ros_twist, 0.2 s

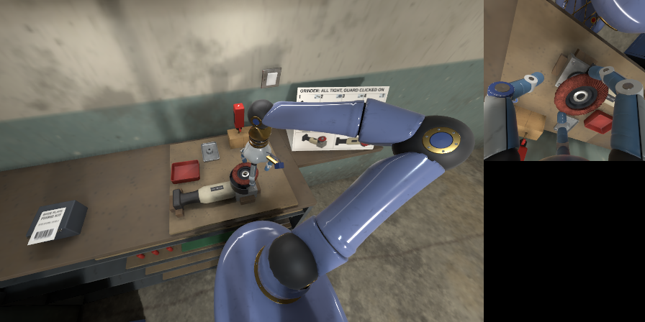R 374 -11 153, 0 1 -100, 2 100 1, 89, tips 0 -45 146, 49 21 147, -54 25 147. Base. Head -14 52. Camera 13 132 695, 60 -15 -78, -25 -97 0

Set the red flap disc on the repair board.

twist: {linear: {x: -0.037, y: -0.111, z: 0.044}, angular: {x: 0.00, y: 0.00, z: 0.00}}
gripper: {position: 0.074}
thumb: {thumb_x: 0.000, thumb_y: 0.000, thumb_z: 0.000}
index: {index_x: 0.000, index_y: 0.000, index_z: 0.000}
middle: {middle_x: 0.000, middle_y: 0.000, middle_z: 0.000}
cmd_vel: {linear: {x: 0.000, y: 0.000}, angular: {z: 0.00}}
head: {pan: 0.00, tilt: 0.00}
